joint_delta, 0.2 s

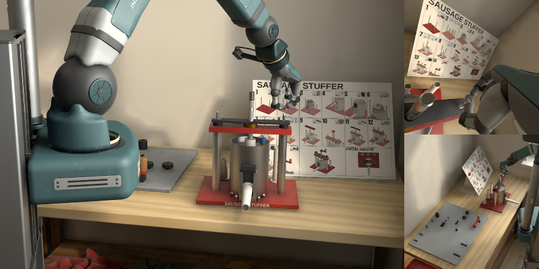R joints -30 25 107 11 0, 555 303 1090, 0 0 -100, 87 50 0, 9, tips 18 30 107, 18 62 108, 6 44 65. Torso joints 730. Base. Camera 63 -1047 1391, 19 95 -25, 98 -20 1

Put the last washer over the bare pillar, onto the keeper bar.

R501503499499497491t500503498i501496498m500500500 B500500500
